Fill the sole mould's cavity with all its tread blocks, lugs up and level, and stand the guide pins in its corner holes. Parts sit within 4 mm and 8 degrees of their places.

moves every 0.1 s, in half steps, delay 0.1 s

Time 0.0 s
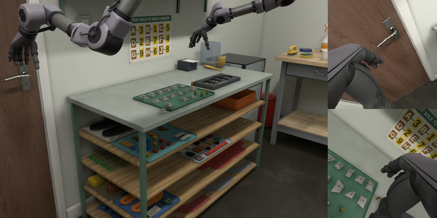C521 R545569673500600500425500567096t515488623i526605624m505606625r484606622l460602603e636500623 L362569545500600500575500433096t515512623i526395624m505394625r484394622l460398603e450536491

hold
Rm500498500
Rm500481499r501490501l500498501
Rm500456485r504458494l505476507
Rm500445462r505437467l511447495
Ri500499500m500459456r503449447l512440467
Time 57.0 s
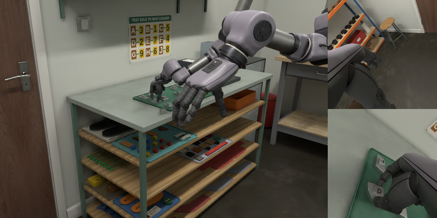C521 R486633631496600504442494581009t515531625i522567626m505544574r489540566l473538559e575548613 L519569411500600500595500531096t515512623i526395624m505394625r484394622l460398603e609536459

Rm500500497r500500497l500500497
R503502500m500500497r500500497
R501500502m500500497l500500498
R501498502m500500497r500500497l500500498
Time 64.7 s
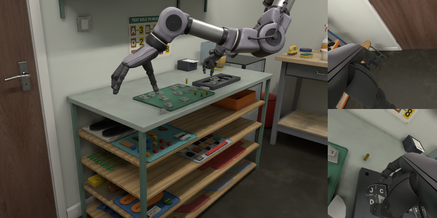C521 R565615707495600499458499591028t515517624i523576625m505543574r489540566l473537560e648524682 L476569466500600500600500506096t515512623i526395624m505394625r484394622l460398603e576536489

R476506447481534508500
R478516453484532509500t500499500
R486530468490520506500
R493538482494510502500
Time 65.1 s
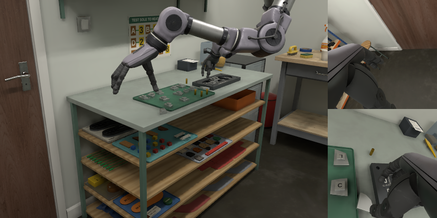C521 R560617696488599488480509598030t515516624i523577625m505543574r489540566l473537560e646531673 L476569465500600500600500506096t515512623i526395624m505394625r484394622l460398603e576536489

R498536494497504500500
R499528498
R500518500
hold
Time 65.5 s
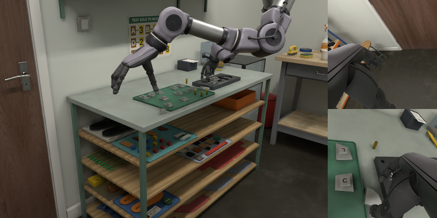C521 R559624695487598486483511598030t515515624i523577625m505543574r489540566l473537560e642536668 L476569465500600500600500506096t515512623i526395624m505394625r484394622l460398603e576536489

hold
hold
R498518501501500502500
R497536500
R497540497
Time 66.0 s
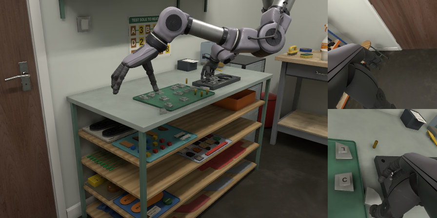C521 R559625695487598487483511598030t515515624i523577625m505543574r489540566l473537560e642537667 L476569466500600500600500506096t515512623i526395624m505394625r484394622l460398603e576536489

R496530495
R497522497
R497520497
R499514498
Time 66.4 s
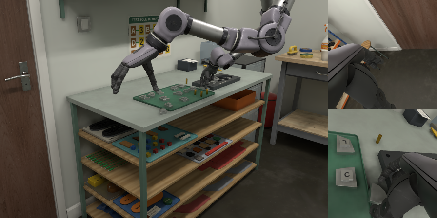C521 R558632694486598487483511598030t515515624i523577625m505543574r489540566l473537560e638540663 L476569465500600500600500506096t515512623i526395624m505394625r484394622l460398603e576536489

R500508500
R498504501
hold
hold
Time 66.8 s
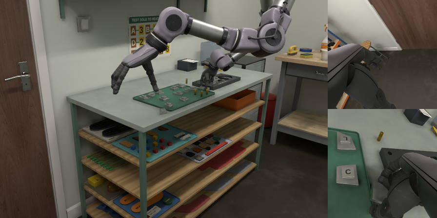C521 R558634694486598487483511598030t515515624i523577625m505543574r489540566l473537560e637541662 L476569465500600500600500506096t515512623i526395624m505394625r484394622l460398603e576536489

Rt500502500i500499500
Rt500505500i499496500
Rt500505500
Rt500505500i500496500
Rt500499500i500496500
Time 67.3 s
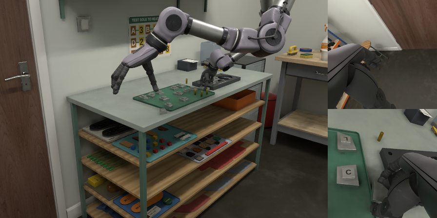C521 R558634694486598487483511598025t515518625i523574625m505543574r489540566l473537560e637541662 L476569465500600500600500506096t515512623i526395624m505394625r484394622l460398603e576536489

Rt500499500i500496500
Ri500496500
Ri500496500
Ri500496500
